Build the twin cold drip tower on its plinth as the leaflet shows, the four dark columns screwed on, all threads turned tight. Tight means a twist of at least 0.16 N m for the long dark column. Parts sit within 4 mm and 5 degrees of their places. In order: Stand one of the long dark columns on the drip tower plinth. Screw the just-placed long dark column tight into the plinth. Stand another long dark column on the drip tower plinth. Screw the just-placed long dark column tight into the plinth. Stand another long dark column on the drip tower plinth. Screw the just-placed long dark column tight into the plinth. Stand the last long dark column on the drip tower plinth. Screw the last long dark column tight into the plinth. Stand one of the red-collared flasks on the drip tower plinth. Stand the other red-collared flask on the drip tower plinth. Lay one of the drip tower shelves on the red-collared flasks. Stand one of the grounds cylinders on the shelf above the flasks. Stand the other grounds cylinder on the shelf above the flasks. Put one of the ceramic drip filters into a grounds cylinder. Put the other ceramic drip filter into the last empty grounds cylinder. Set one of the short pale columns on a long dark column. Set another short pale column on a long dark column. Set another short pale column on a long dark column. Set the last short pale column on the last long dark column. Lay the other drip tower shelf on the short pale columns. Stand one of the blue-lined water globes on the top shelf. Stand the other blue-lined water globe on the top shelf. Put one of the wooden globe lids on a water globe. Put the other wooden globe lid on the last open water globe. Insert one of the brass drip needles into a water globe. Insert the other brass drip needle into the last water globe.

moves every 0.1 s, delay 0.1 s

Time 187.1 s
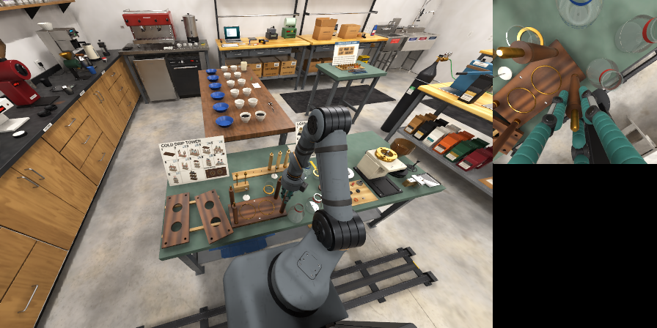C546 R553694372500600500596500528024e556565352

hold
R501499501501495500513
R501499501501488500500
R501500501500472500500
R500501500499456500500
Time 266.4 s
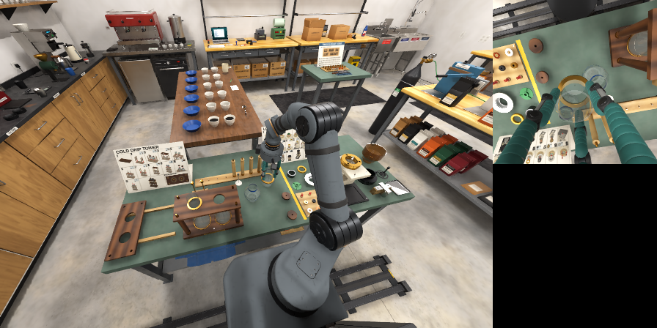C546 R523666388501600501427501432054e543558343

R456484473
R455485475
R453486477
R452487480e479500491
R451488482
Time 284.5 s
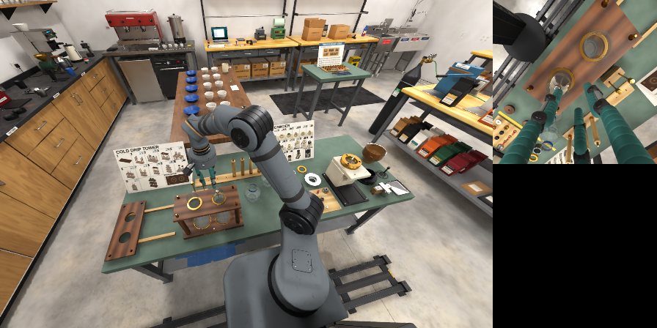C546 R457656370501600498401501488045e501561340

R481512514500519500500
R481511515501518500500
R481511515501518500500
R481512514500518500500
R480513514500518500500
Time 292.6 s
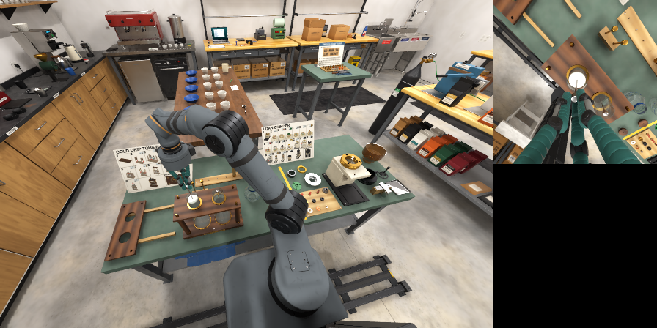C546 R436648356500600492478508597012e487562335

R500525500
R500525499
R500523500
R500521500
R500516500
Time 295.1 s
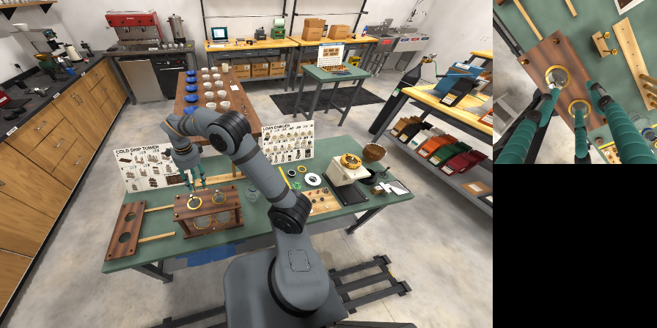C546 R444656373501600499453502588055e491565342

R525514545504484500500
R524513545504484500500
R525514545505484499500
R525514545505484500500
R525514545505484500500
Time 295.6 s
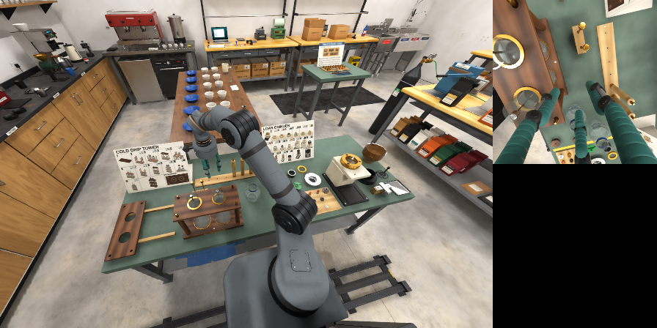C546 R458663397501600506429496570055e497570353

R524513545505484500500
R523513544504484500500
R524514545504485500500
R524514545505484500500
R525513545505484500500
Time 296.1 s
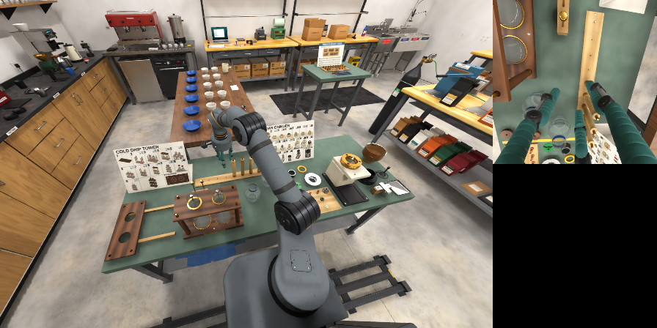C546 R472671422498599513411492544055e504579365

R522516542505485500500
R516522537505485500500
R510525528504487500500
R504523516503491500500
R500516507503494500500e504514503
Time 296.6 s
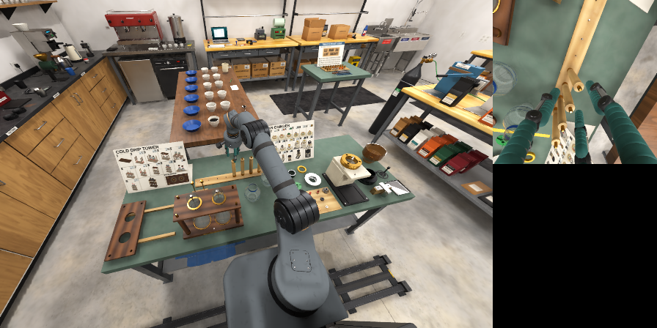C546 R480683439494598518403490520055e508592375

R498507502e502506500
hold
hold
hold
hold
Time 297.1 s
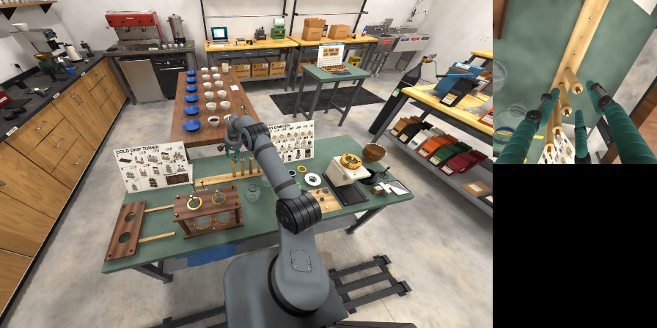C546 R479685440494598520402490518055e509594375

R499508501
R497517503
R496525505
R496528506
R497528506
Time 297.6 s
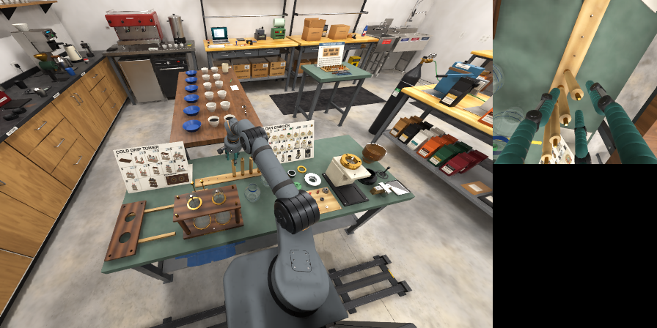C546 R478695442494598519402490518055e507602377

R498526506
R499523505
R499517503
R499509502
hold
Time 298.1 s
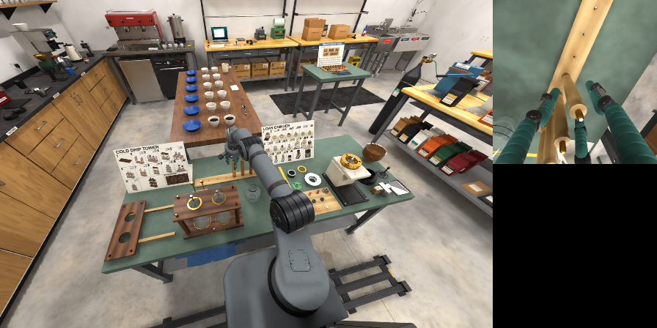C546 R477705444494598519402490518055e505611379

hold
hold
R500500500500500500460
hold
hold
hold
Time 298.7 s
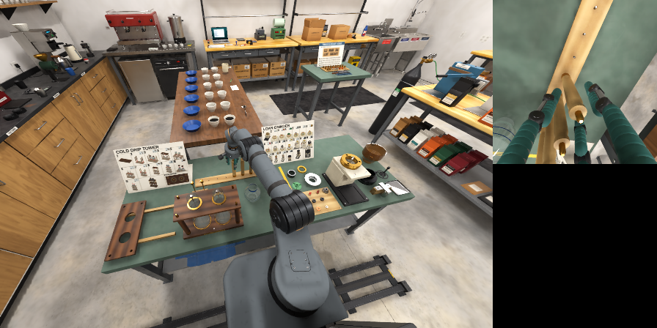C546 R477705444494598520402490518042e505612379

hold
hold
hold
hold
hold
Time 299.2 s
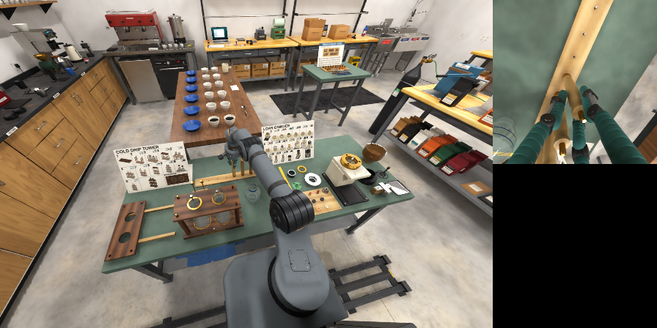C546 R477705444494598520402490518028e505612379

hold
R500490501
R500479501
R500471500
R498469496
R489466486
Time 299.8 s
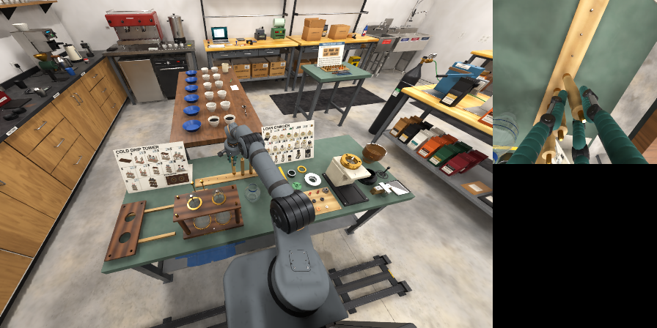C546 R477696444493598520402490518028e505603378

R480466474
R474469467e492467478
R471472464e490473477
R470473462
R470474463
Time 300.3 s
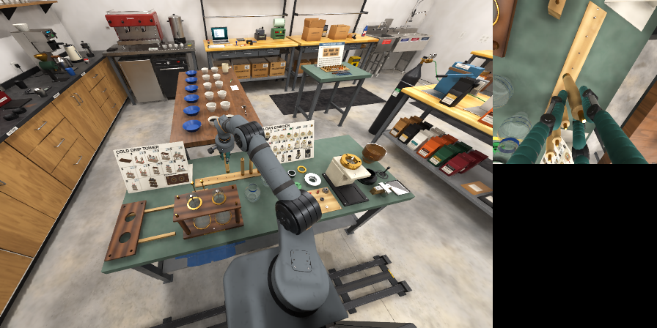C546 R465679429493598521402490518028e501585366

R470474463
R469473462
R470473462
R471474463
R469474463
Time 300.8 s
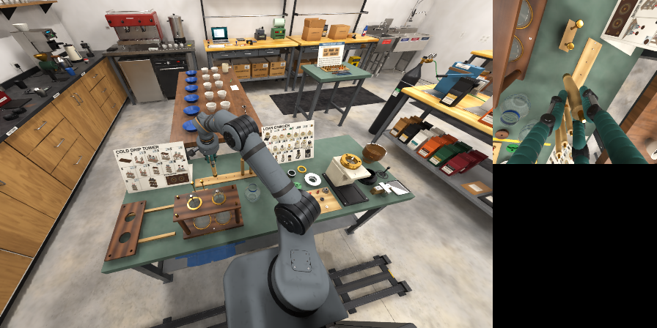C546 R449664408494598520402490518028e494573353

R470473463
R470473463
R470473463
R470473463
R470473464
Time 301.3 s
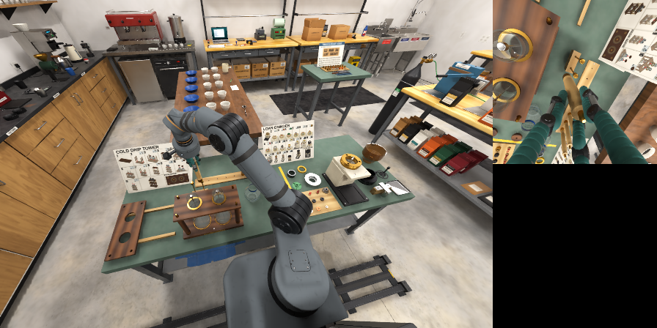C546 R432649388494598520402490518028e485566341

R470474464
R471476464
R471481465
R474489469
R483504480
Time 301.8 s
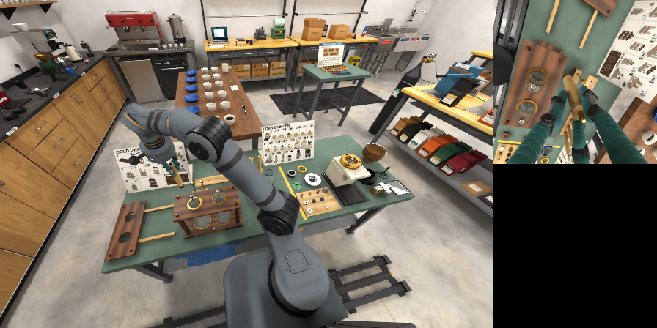C546 R416637368494598520402490518028e475564330

R493515492
R499513498500500500500
hold
hold
hold
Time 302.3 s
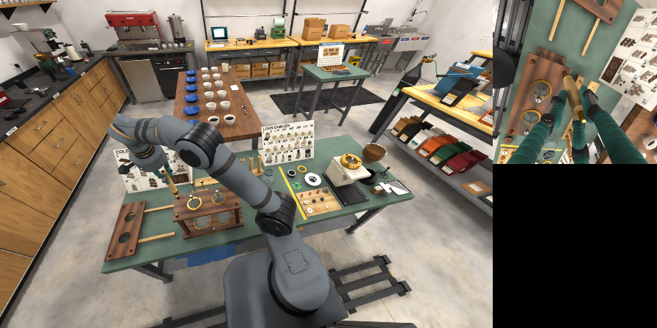C546 R413641364494598520402491518028e473565329

R501506499500500501500
R501511498499500501500
R501512498499500501500
R500510498e502507502
R501509499e502506502
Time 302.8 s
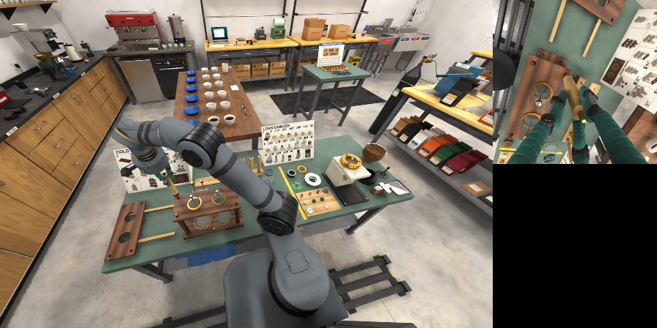C546 R414645363493598519402490519028e474567330

R501507500
R500508500
R500509499
R500509500
R500508500
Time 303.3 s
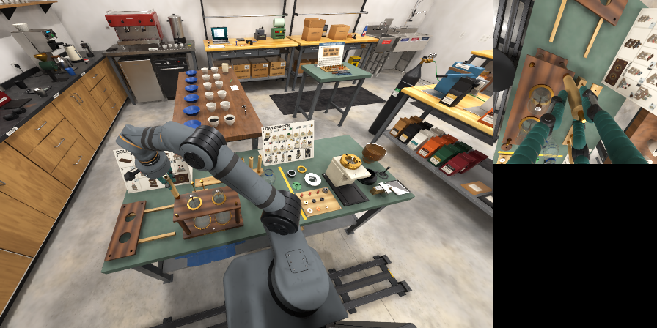C546 R414650363493598519402490518028e474568330

hold
hold
R500501500500500500528
hold
R500501500
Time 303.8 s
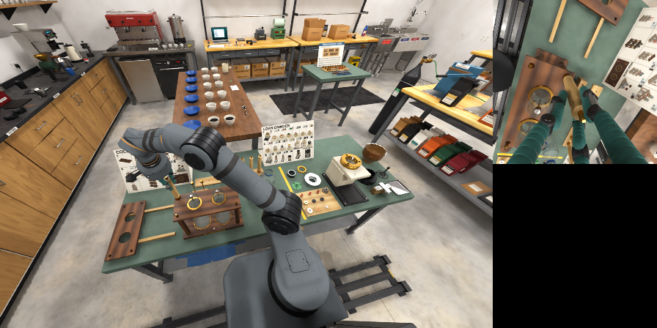C546 R414652363493598519402489518030e474569330

hold
hold
hold
R500498500
R501489498
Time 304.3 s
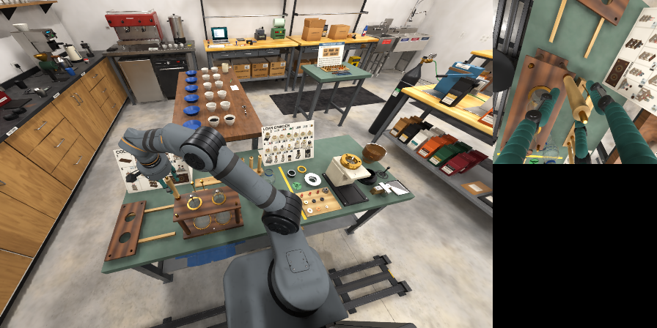C546 R414652363493598519402490518056e474569330

R501478496
R502468493
R503462492
R505458494500497499500
R508461498500494498500
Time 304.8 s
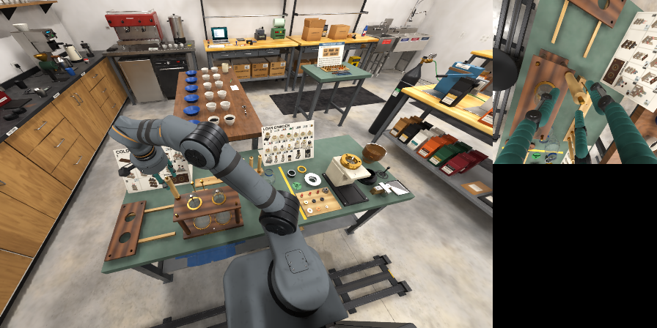C546 R415636360492598519402489518056e477562327

R519483512501492497500
R529506527501491497500
R535519536500490497500
R535521536500490498500
R533521534501490498500
